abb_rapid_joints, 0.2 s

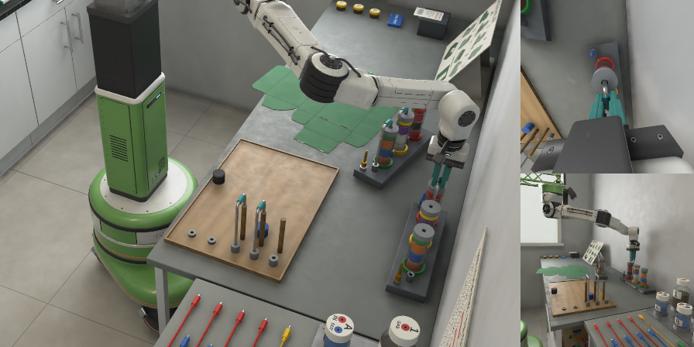R joints 47 83 -101 85 83 -78 -52, 923 -121 1000, 1 -1 -100, 100 3 1, 12. Torso joints 546. Base. Camera 937 -1533 2121, -26 71 -65, 92 39 6
MoveAbsJ [47.0,83.1,-101.5,85.1,83.0,-78.0,-52.1], vmax, fine, tool0;
g_MoveTo 12.3;
Set_torso [545.8];
Set_base [0.0,0.0,0.0];

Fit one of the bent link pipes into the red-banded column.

MoveAbsJ [46.8,82.9,-101.7,85.0,82.9,-78.0,-51.9], vmax, fine, tool0;
g_MoveTo 0.0;
Set_base [0.0,0.1,0.0];
